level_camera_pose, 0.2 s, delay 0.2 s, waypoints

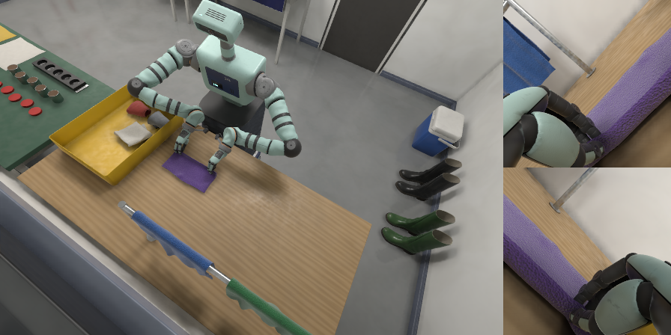R -264 1003 686, -20 93 -32, -48 -38 -79, 1, tips 13 35 103, 18 48 105, 4 48 104. L -98 1003 584, -20 92 -33, 48 38 79, 1, tips 13 -35 103, 17 -49 105, 4 -49 104. Base. Camera 1832, 8 85 52, 100 -10 0
R434751421480593468452462421001t500500500i500500500m500500500 L476751396480592467548538579001t500500500i500500500m500500500 B500500500

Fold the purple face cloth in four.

R434752422481593468452463421000t501512495i499490496m500499499 L476752397480592466548539579000t501491496i500509497m500502498 B500499500
